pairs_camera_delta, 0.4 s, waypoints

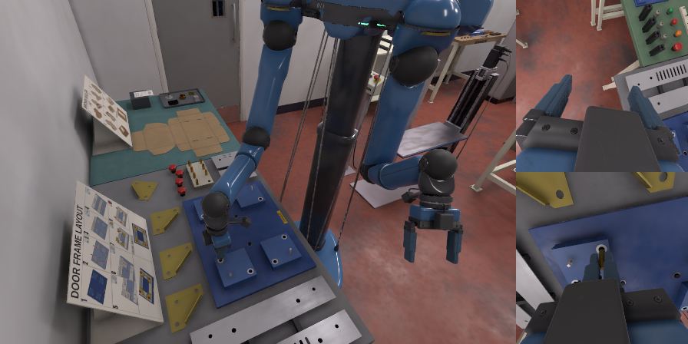R -124 262 895, -3 76 64, -41 -60 69, 10. L 420 206 666, -3 100 7, -100 -3 -1, 94. Base. Camera 861, 3 -77 -64

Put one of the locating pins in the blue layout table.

R: position x=-1 y=+4 z=+1 grip=-10 | L: position x=+0 y=+0 z=+0 | base forward=+0 left=+0 turn_left=+0.0
